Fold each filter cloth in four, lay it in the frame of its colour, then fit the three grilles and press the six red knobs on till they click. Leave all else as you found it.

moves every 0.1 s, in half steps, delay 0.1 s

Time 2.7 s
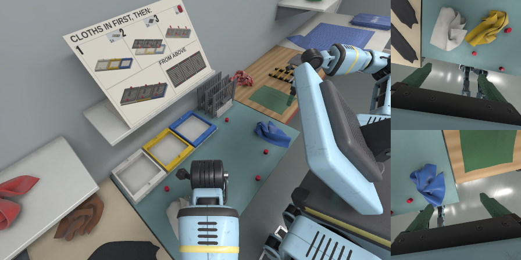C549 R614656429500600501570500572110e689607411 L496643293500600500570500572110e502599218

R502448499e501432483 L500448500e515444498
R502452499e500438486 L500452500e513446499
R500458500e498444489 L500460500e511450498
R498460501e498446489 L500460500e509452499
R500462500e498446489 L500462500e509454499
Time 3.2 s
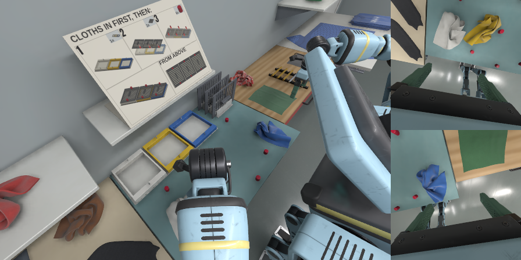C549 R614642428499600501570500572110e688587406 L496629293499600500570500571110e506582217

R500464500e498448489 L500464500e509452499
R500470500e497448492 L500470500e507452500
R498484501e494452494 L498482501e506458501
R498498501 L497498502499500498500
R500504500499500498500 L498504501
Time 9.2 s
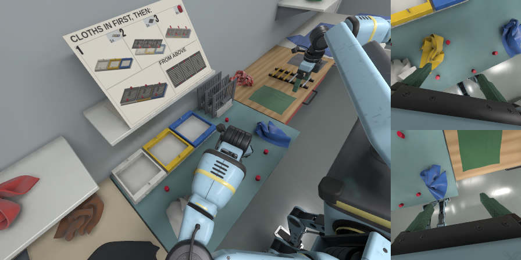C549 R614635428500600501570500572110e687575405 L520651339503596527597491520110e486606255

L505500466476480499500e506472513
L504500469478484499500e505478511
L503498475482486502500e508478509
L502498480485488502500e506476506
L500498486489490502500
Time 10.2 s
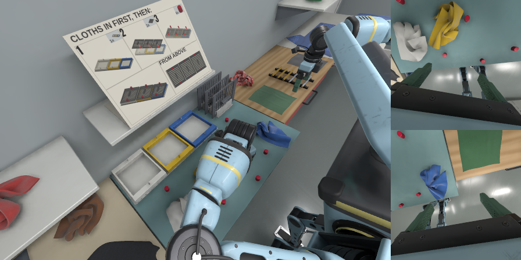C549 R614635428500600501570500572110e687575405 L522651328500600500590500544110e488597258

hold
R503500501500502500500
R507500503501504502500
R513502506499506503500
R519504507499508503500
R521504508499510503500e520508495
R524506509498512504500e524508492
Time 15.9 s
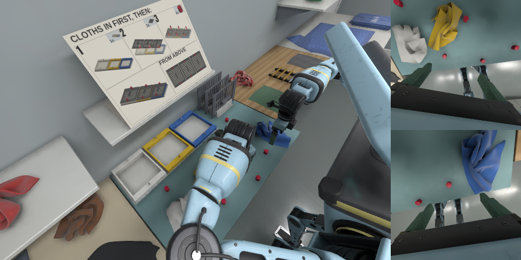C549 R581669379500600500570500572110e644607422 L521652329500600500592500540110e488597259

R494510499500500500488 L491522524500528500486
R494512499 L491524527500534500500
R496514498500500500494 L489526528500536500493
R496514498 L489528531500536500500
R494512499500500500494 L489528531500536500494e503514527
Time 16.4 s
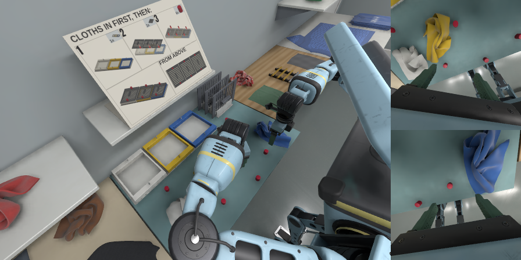C549 R580672378500600500570500572090e643609422 L519658336500600500599500512088e488601264

R494512499e493498500 L490526530500536500500e505510523
R494512499500500500494 L490526530500536500494e503512524
R494510499 L490526530500536500500e503516524
R496514500500500500493 L487530529500536500493e503520524
R496512500 L489526531502536499500e504514521
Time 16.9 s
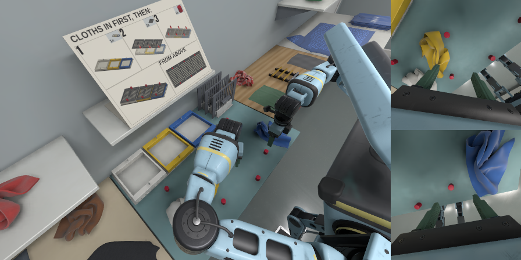C549 R578675378500600500570500572072e641609422 L516666344500600499597500477070e489606271

R494514499500500500494 L490528530502534499494
R493512497 L490526530500536500500
R494512499500500500494 L487526529500536500494
R494514499 L489528531500536500500
R494514499500500500494 L490528530500536500493
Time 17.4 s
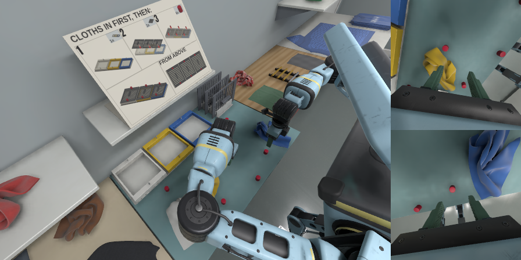C549 R576679378500600500570500572059e638612422 L512674353500600500582500443057e490611279

R494512499 L490528530500536500500
R496512500500500500494 L489526531502536499494
R497516499 L490528530502534499500
R496520498 L490532525500530500500e510514524
R496526498 L493538519500524500500e509512518
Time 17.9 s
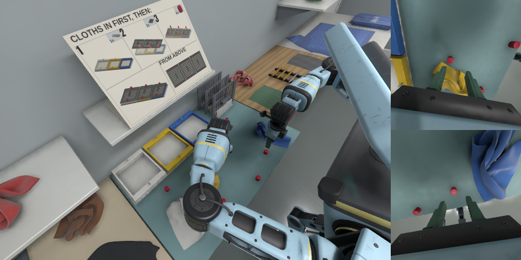C549 R575683377500600500570500572047e637614422 L510682361500600499559499419044e493616286

R497532499 L495540515501518502500
R498532501 L496536509501510502500
R500528500500500500497 L498528504500504500497
R500516500 L500516500
R500506500
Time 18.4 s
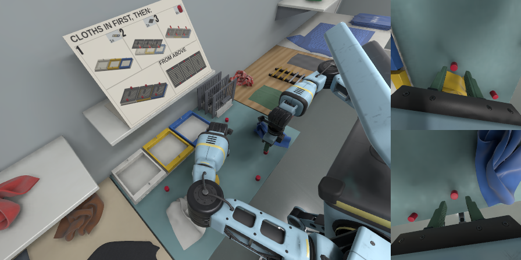C549 R575690377500600500570500572044e636618421 L509690363500600500551500414041e494620289

R500502500 L500502500
hold
hold
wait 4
L500502500
R499504498 L497506499
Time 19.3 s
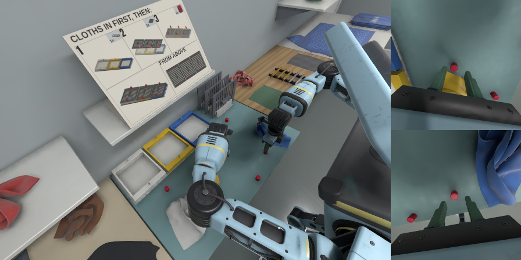C549 R575691377500600500570500572044e636618421 L509691363500600500552500414041e494621289

R496510498 L493510497
R496518498501500502500 L491516496
R498522497 L489522497502500499500
R500524496500498500500 L492526498
R499524498 L493524497
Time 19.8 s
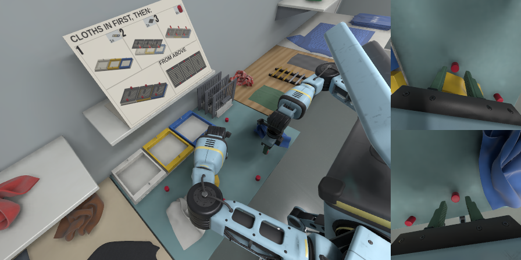C549 R574695377500600500570500572044e635620421 L507695363500600500552500414041e494623288

R500522500 L497520499
R500516500 L498514501
R500508500e497498499 L500508500
hold
hold
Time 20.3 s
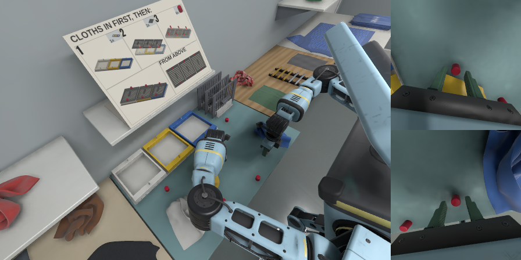C549 R574699377500600500569500572044e634623421 L506699362500600500552500414041e494625288

hold
R500500500500500500468 L500500500500500500471
hold
hold
hold
hold
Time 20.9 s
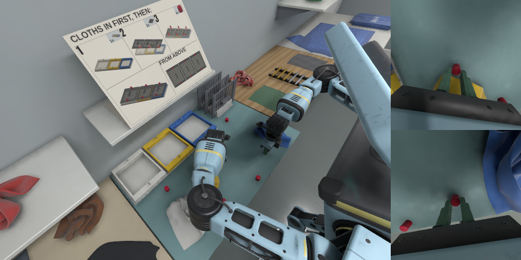C549 R574699376500600500569500572021e634622421 L506699362500600500552500414020e494625288

hold
L500500500500500500492
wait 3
R500496500 L500496500
R500488500500498500500 L500486500
R501476502500494500500 L500476500
R501462502500490500500 L500462500
R500452500500488500500 L500452500e497470499
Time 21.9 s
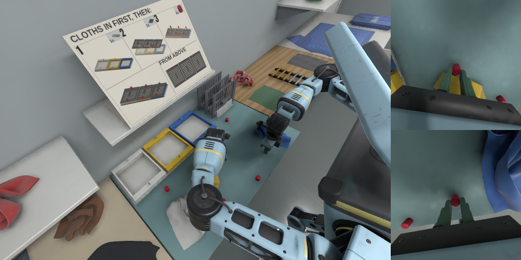C549 R574696377500600500568500574021e634621421 L506696362500600500552500414019e494624287

R498446501500486500500 L500446500
R500446507499484498500 L497446499
R498454520499482498500 L488452496
R496464535500478500500e521476503 L480464494497498499500
R494478555500474500500e526484505 L468478490497494499500
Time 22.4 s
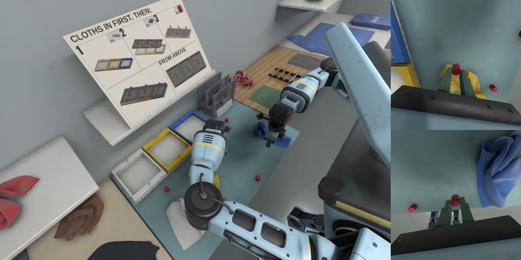C549 R574682380500600500555500584021e638613422 L505682362500600500552500414019e493616285

R493490572500472500500e529494505 L459490488500492500500
R494500581499470498500e533502508 L453498485500492500500
R493498587500468500500e526502505 L448498485500492500500
R493500587500468500500e521504503 L447500483500492500500
R491500588501468502500e515504502 L450500484500492500500
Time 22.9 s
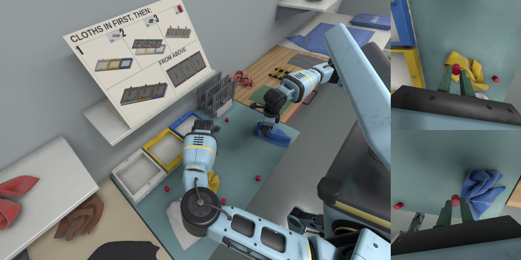C549 R572680398500600499532500595021e644613423 L494680358500600499557499418019e491616282

R493502587501468502500e510504501 L450502484500492500500
R493500587501468502500 L450500484501492502500
R493500587500468500500 L450500484501492502500
R493502587502468499500 L450502484500492500500
R490500586503468501500 L448498485500492500500
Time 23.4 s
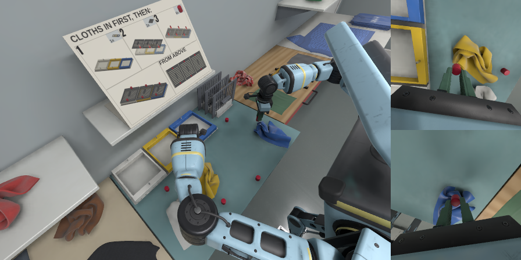C549 R570680422500600499502501600021e647614423 L480680354500600500563500423019e489616277

R491500588501468502500 L450498484500492500500
R493500587500468500500 L450500484500492500500
R492500585500468500500e471504495 L450502484500494500500
R491504581503470501500e465502493 L453504485500494500500e500498500
R492508574503472501500 L457508487501492502500
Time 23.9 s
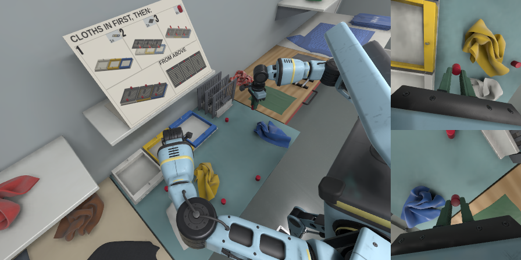C549 R568680446500600499472501596021e641616423 L466680349501600500569499427019e489617276

R494518555503476501500 L467516492501494502500
R497532537501482502500 L480532494
R498542520501488502500 L489542497
R500548507500490500500 L494546499
R498548501502492499500 L499548498500498500500
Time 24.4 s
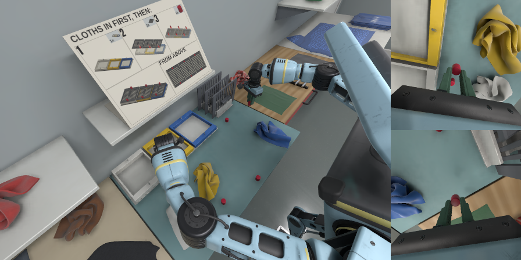C549 R567686459500600500454500589021e633621421 L458686347500600500571500430019e489620277

R497544499500494500500 L500544500
R500534500500496500500 L500536500
R500524500500496500500 L500524500
R500514500 L500514500
R500506500 L500506500
